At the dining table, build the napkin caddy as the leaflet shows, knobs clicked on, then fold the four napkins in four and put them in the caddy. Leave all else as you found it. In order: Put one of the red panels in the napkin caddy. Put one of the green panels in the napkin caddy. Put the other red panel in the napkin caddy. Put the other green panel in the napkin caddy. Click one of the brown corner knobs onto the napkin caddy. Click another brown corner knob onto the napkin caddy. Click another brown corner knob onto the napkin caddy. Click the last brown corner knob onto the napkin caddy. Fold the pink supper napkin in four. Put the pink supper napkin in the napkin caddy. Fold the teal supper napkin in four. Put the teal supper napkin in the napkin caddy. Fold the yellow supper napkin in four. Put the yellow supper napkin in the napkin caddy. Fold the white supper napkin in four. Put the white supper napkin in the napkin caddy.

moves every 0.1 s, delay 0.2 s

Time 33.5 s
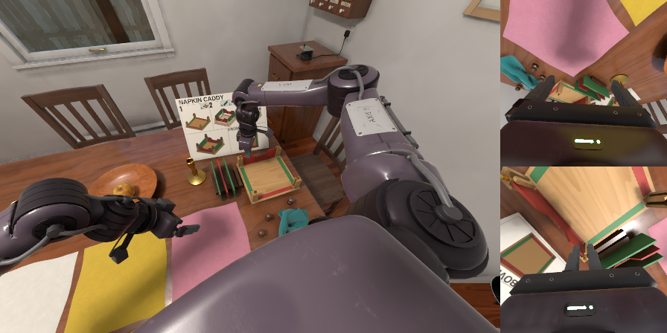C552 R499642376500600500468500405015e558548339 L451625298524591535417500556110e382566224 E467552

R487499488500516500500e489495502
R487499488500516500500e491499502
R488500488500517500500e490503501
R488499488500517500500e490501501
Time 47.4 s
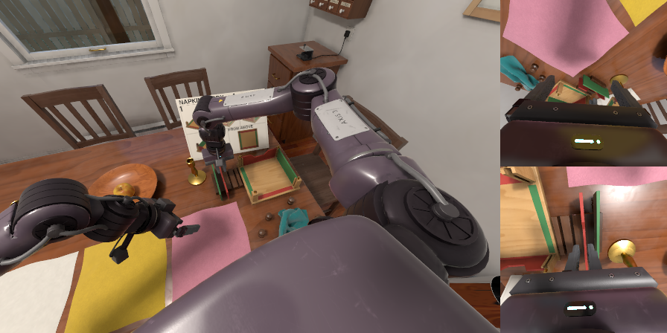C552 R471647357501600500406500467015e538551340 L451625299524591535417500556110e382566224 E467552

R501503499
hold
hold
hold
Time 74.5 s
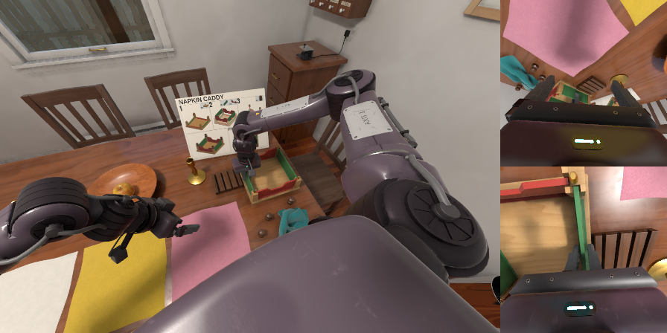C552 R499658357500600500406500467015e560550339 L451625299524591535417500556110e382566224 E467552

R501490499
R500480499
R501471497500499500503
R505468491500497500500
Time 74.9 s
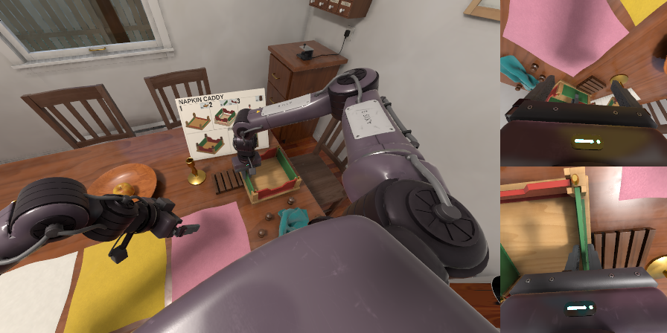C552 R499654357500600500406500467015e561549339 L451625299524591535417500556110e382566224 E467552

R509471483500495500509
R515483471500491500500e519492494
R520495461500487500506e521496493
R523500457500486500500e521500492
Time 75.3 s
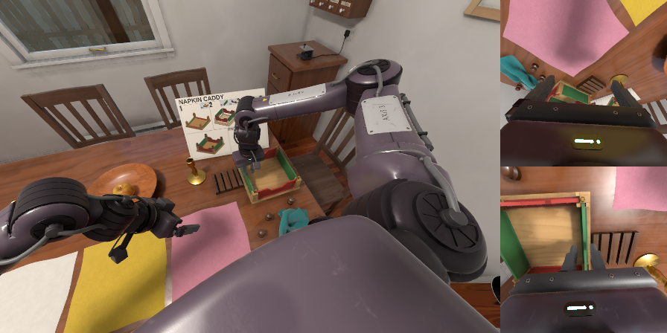C552 R502642349499600500409499459024e570544337 L451625299524591535417500556110e382566224 E467552

R523501456500486500507
R523501456500486499500
R522502457500486499507
R521505459500485500500
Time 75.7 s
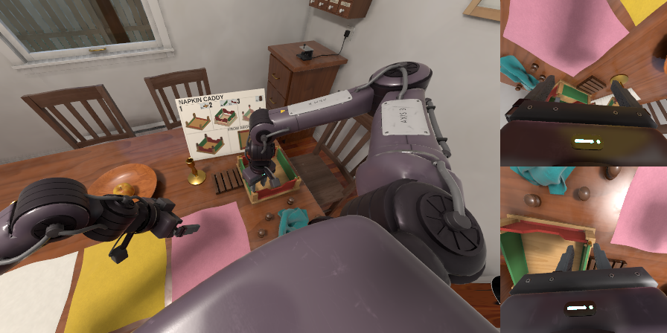C552 R512643331500600500420500440037e580545333 L451625299524591535417500556110e381566224 E467552

R519509462500486500500
R514515473500491500500
R507521485
R503524494
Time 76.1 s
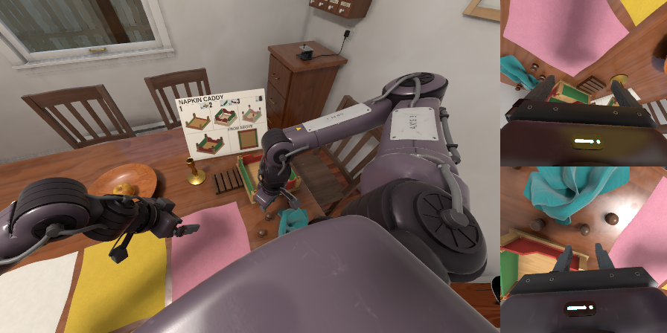C552 R520647316499600501433500426044e586549330 L451625299524591535417500556110e381566224 E467552

R501523498
R500516499
R500509499500500500500
R500504499
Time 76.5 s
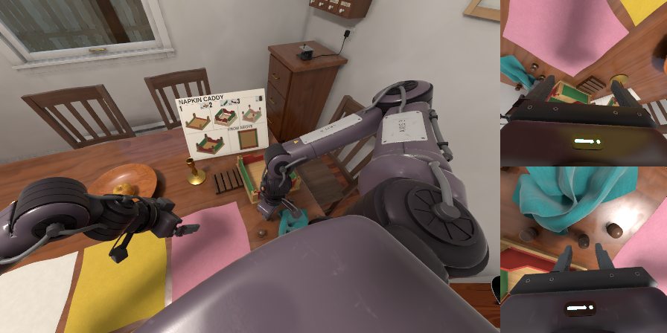C552 R521657314500600500433500426044e584552331 L451625299524591535417500556110e382566224 E467552

hold
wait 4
R499499499
hold
hold
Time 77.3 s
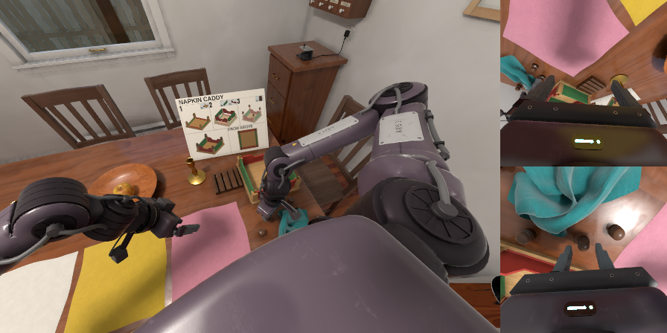C552 R521658314500600500433500426044e583553331 L451625299524591535417500556110e381566224 E467552

hold
R500501499
R500503499
R500506499
R500509499
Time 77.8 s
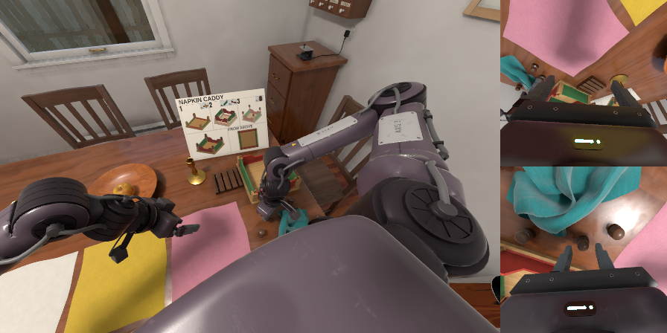C552 R521659314500600500433500426044e583553331 L451625299524591535417500556110e382566224 E467552

R500511499
R501511499e497510499
R501511499e500511499
R500510499e499510499
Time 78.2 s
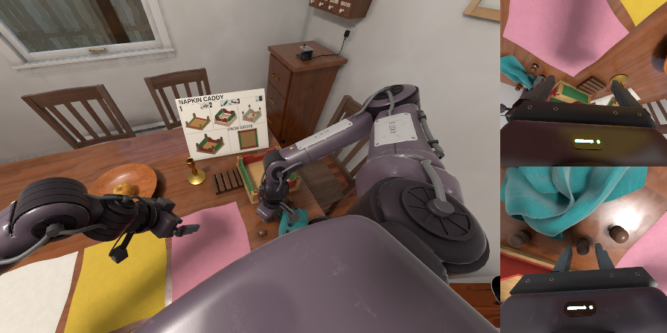C552 R521664314500600500433500426044e582556332 L451625299524591535417500556110e382566224 E467552

R500507499500500500500
R500504499
hold
hold
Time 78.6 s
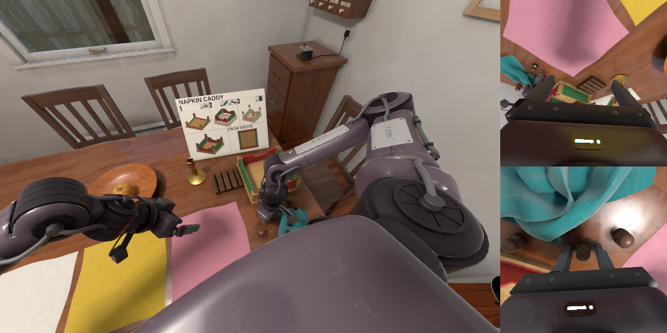C552 R521667314500600500433500426044e582559332 L451625299524591535417500556110e382566224 E467552

R500499499500500500460
R500500499500500500460
R500500499500500500460
R500499499500500500460
hold
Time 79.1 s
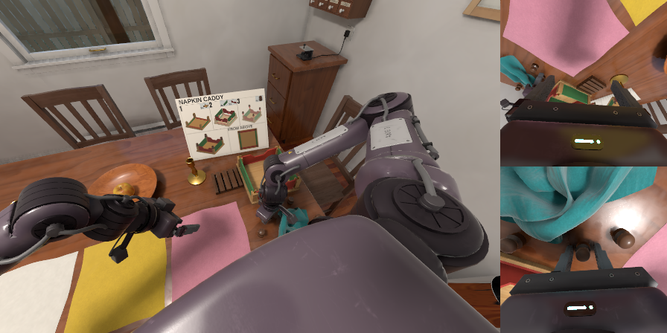C552 R521667314500600500433500426028e582559332 L451625299524591535417500556110e382566224 E467552

hold
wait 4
R501494499
R501487499
R500476499
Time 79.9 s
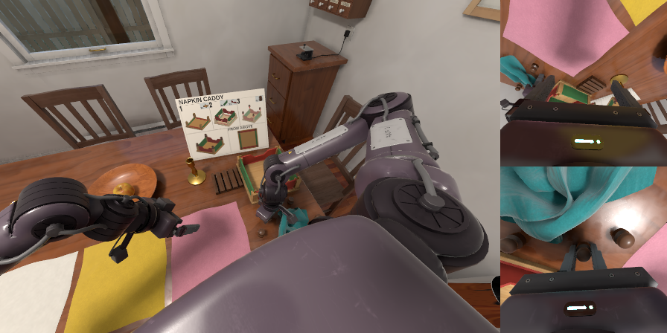C552 R521667314500600500433500426027e582558331 L451625299524591535417500556110e382566224 E467552

R500466499
R500461499
R500459500
R498459503e504484498 Le500500501
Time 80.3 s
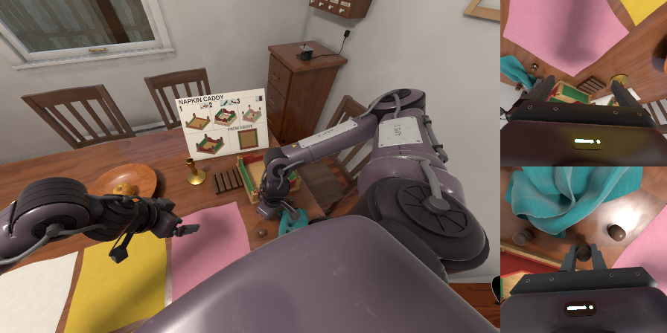C552 R521655314500600500433500426027e587554329 L451625299524591535417500556110e382566224 E467552

R496462508
R490475521
R483488534
R480496541
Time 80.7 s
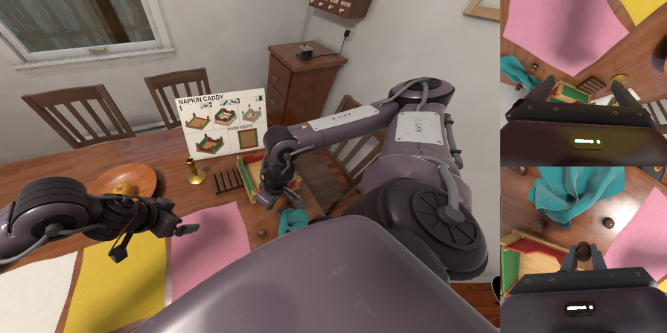C552 R519638317500600500433500426027e588548329 L451624299524591535417500556110e381565225 E467552

R480499542e480493511
R480500542e477487511
R481499542e475489511
R481499542e474494511
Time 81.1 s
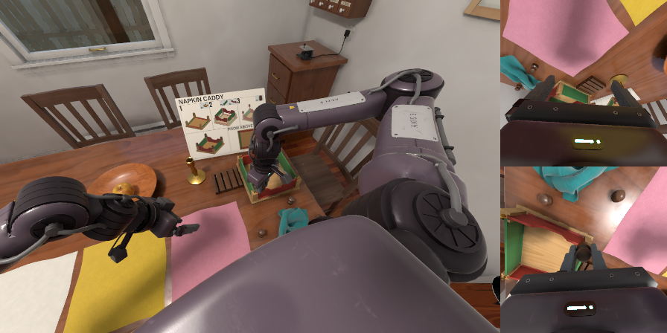C552 R511636335500600499433500426027e579544333 L451624299524591535417500556110e381565224 E467552

R481500541e472497510
R480500541e471498509
R480498542e470498508
R480498542
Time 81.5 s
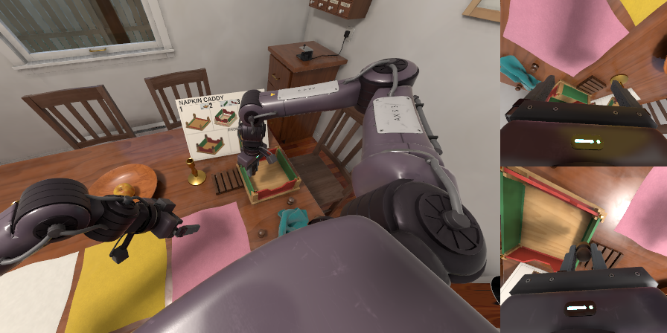C552 R502637354500600499433500426027e567543337 L451625299524591535417500556110e382566224 E467552

R481500540
R483502537
R485505533
R491509520
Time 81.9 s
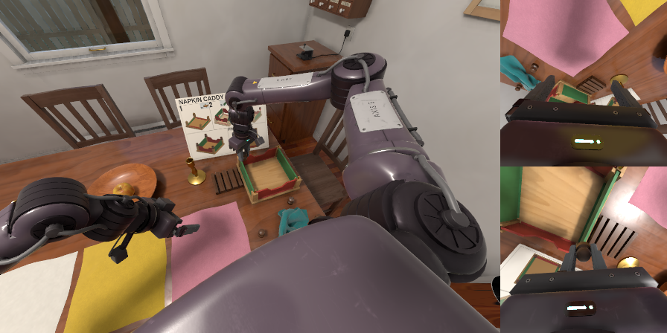C552 R494637373500600499433499425027e553543340 L451625299524591535417500556110e382565224 E467552

R497511507
R501512500
R501512498
R500509498
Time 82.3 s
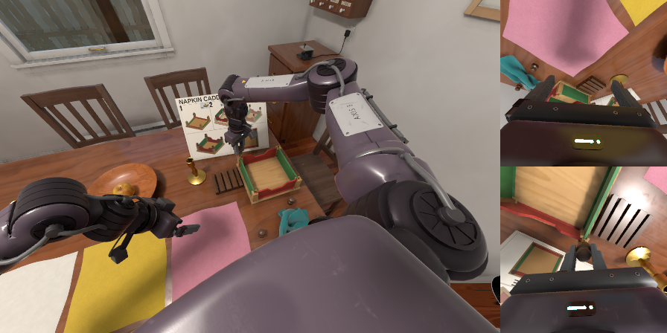C552 R491642381500600500433500426027e547546340 L451625298524591535417500556110e382565224 E467552

R500505499
hold
hold
hold
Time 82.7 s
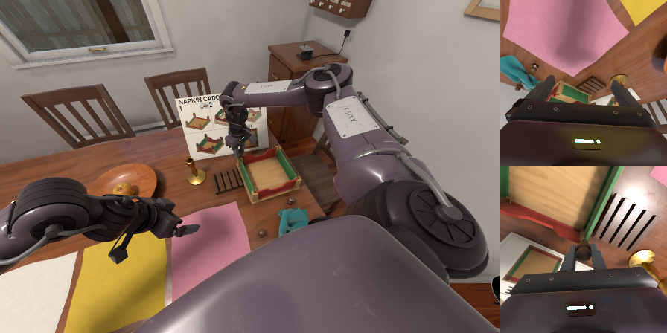C552 R490645381500600500433500426027e547548340 L451625298524591535417500556110e382565224 E467552

hold
hold
R501499498
hold
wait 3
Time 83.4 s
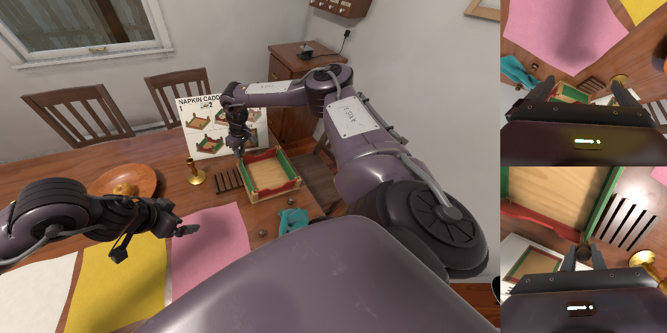C552 R491645380500600500433500426027e547548340 L451625298524591535417500556110e382565224 E467552

hold
R500500499
hold
R500501498
R499501498
R499501499
R500501499
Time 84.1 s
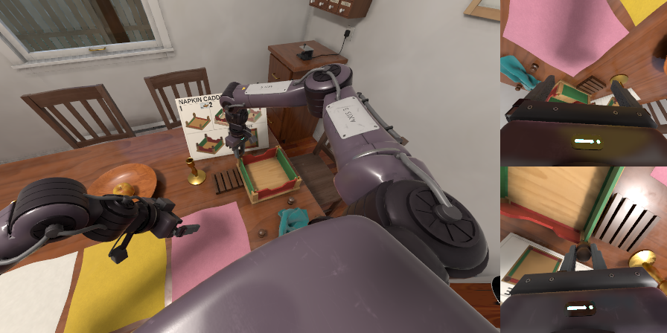C552 R490646380500600500433500426027e546548340 L451625298524591535417500556110e382565224 E467552

R501502499
R501502499
R501502499
R500502499
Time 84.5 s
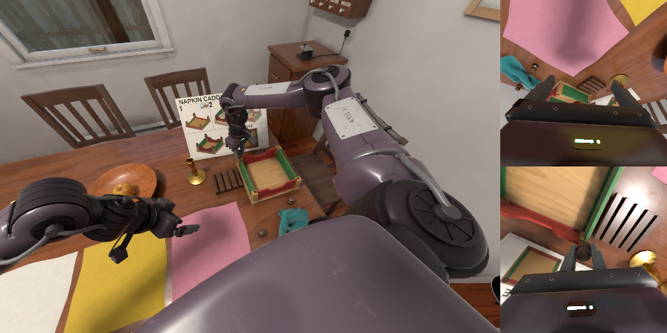C552 R490647380500600500433500426027e546549340 L451625298524591535417500556110e382565224 E467552

R500502499
R500502499
R500502499
R500502499e494499500
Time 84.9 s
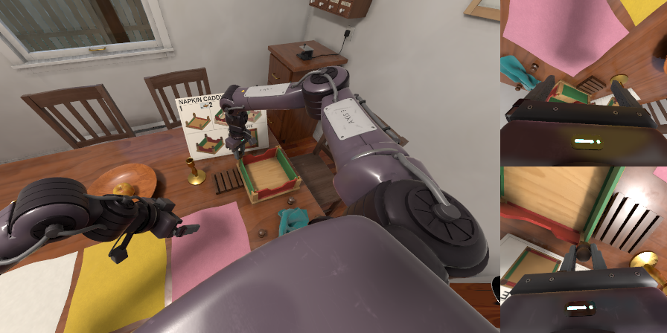C552 R490648381500600500433500426027e546549340 L451625298524591535417500556110e382565224 E467552

hold
R500504499
hold
R500499499
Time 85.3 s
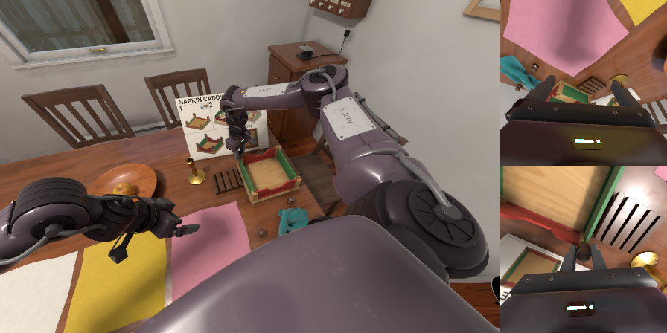C552 R490648381500600500433500426027e545549341 L451624299524591535417500556110e382565224 E467552

hold
R500500499
hold
hold
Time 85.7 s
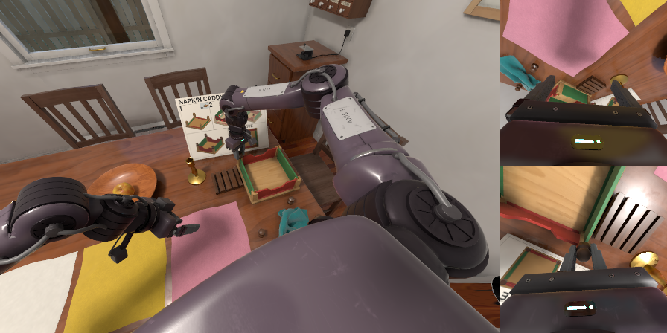C552 R490648381500600500433500425027e545549340 L451625299524591535417500556110e382565224 E467552

hold
R500501499
R500503499
R500506499
R500509499
R500510499
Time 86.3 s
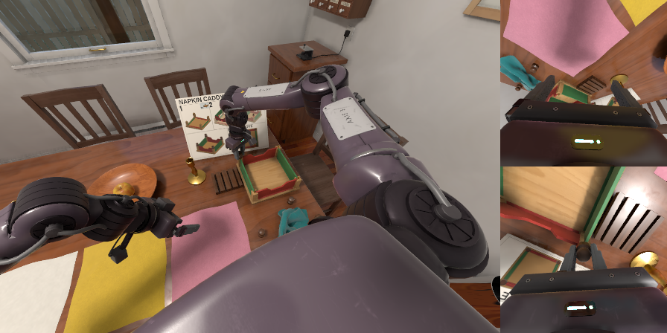C552 R490649381500600500433500426027e545549341 L451624299524591535417500556110e382565225 E467552

R500509499
R500510498
R500511498
R500512498500500500500
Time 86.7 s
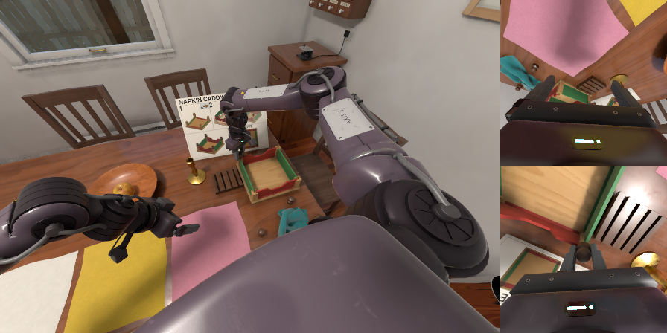C552 R490649382500600500433500426027e544550341 L451625299524591535417500556110e381566225 E467552

hold
hold
R501513498
hold
hold
R500512498
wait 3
R500505499
R500510499
R500510498
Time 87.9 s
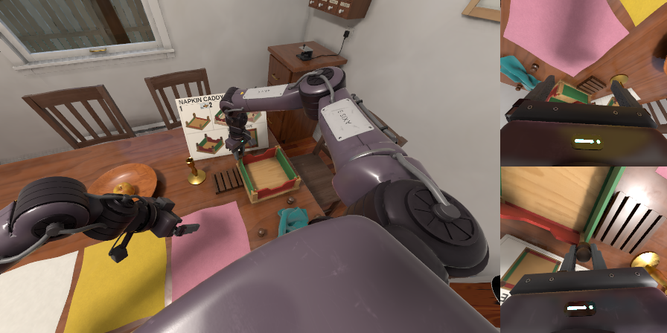C552 R490649382500600500433500426027e544550342 L451625299524591535417500556110e381566225 E467552

hold
hold
hold
hold
hold
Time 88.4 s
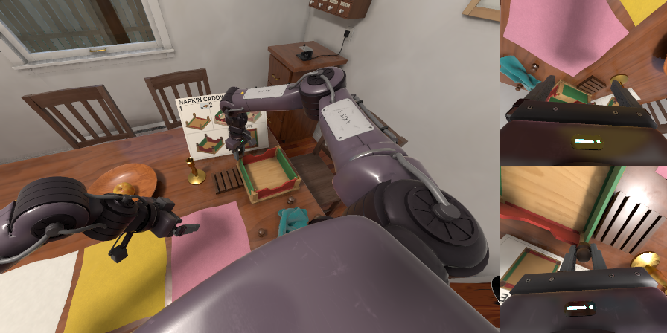C552 R490649382500600500433500426027e544550341 L451624299524591535417500556110e381566225 E467552

hold
R500508498
R500506498
R500504498
R500502498
R500500498
R500498498
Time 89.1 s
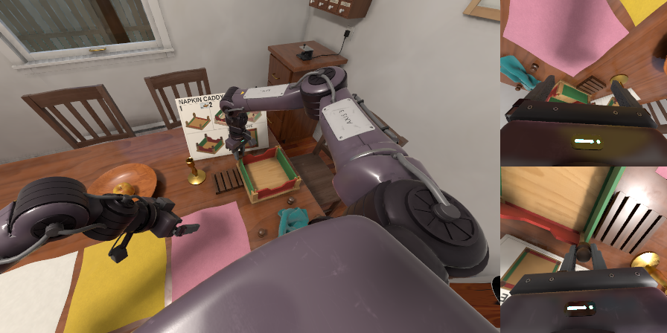C552 R490649381500600500433500426027e545549341 L451624299524591535417500556110e382565224 E467552

R500497498
R500496498
R500495499
R500494499
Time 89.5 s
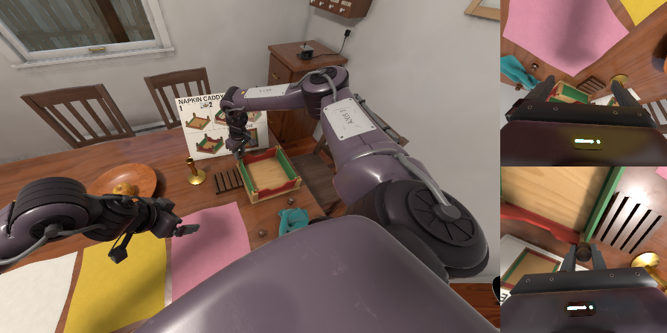C552 R490649380500600500433500426027e546549340 L451624298524591535417500556110e382565224 E467552

hold
hold
hold
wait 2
R501499499
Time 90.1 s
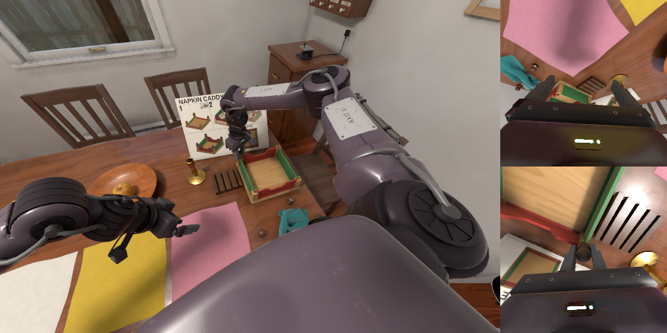C552 R490648380500600500433500426027e546549340 L451624298524591535417500556110e382565224 E467552

R501500499
R500501498
R501502498500500500517
hold
hold
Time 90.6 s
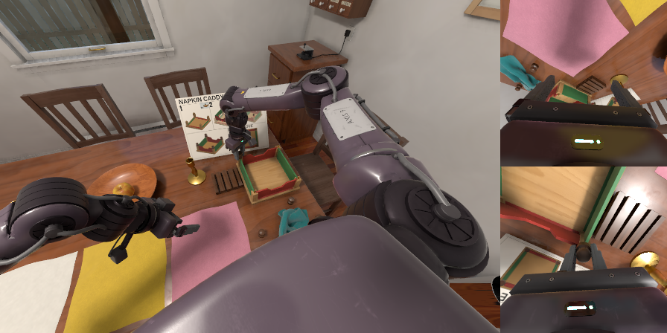C552 R490649380500600500433500426027e546549340 L451624298524591535417500556110e382565224 E467552

hold
hold
hold
hold
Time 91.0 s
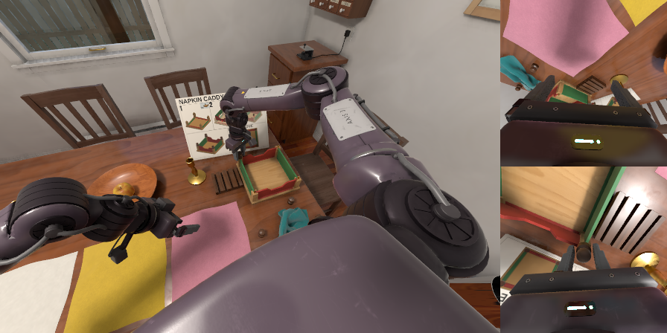C552 R490649381500600500433500426044e546549340 L451624298524591535417500556110e382565224 E467552

hold
R500494499
R500488498
R500478498
R503473496500501500500
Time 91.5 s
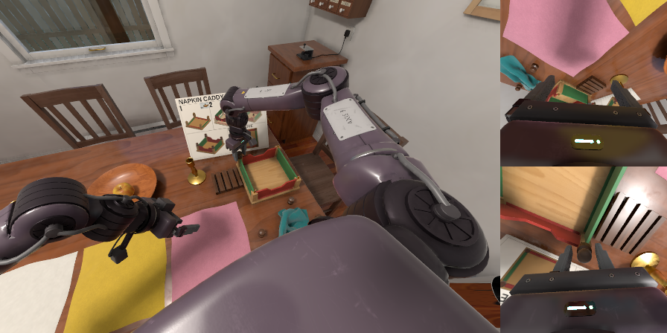C552 R490648380500600500433500426044e546548340 L451624298524591535417500556110e382565224 E467552

R514477486500504500500
R527487475500507500500e534493497
R534494470500508500500e542495494
R536498469500509500500e540500492
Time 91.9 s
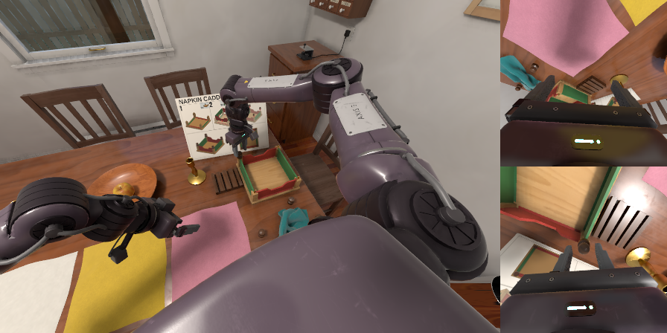C552 R495638376500600500430500429044e557544339 L451625298524591535417500556110e382565224 E467552

R536500468500509500500e541503489
R535500468500508500500e537504487
R534500468499509500500e536504485
R534499468499509500500
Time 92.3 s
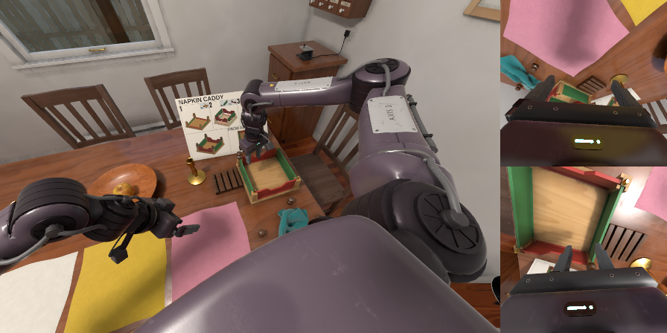C552 R510638363500600501421500438044e576544334 L451625299524591535417500556110e381566224 E467552

R535499468500509500500
R536500468500509500500
R535499468500509500500
R535500468499508499500
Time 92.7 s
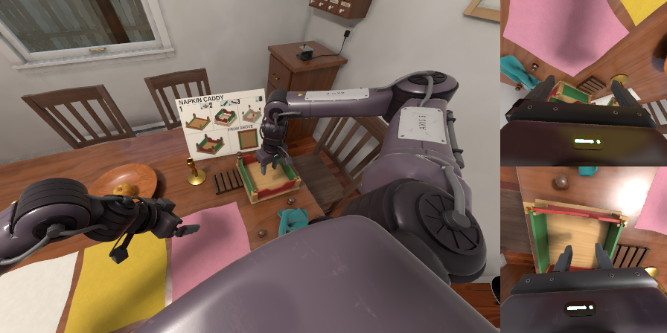C552 R525638349499600501413500450044e594548324 L451625299524591535417500556110e381566224 E467552

R534502468499509499500
R532506470500509500500
R523514478500506500500
R512520488e506505491
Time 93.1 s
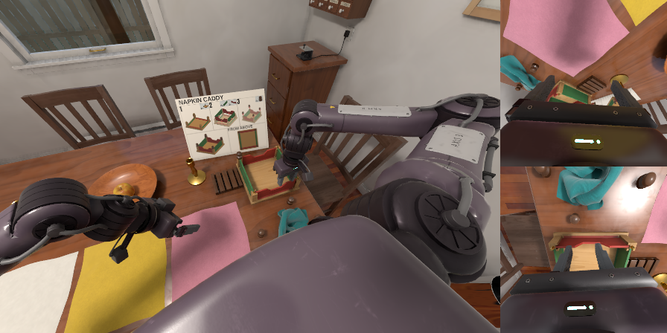C552 R541639336500600500407500463044e608552308 L451625299524591535417500556110e381566224 E467552

R504524495e499503502
R501525498e495502507
R500524499
R500521499
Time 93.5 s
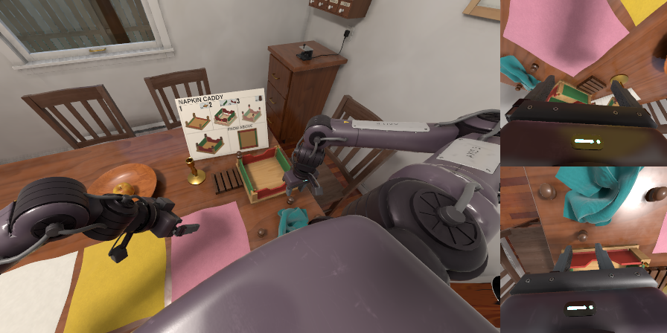C552 R546648331500600500406500466044e609553307 L451624299524591535417500556110e381565224 E467552

R500515499
R500509499
hold
R499500499
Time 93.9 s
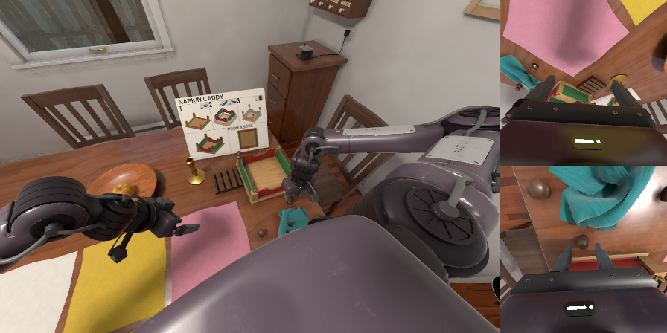C552 R546657331500600500406500466044e607553310 L451624299524591535417500556110e381565224 E467552

hold
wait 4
R499499499
hold
hold
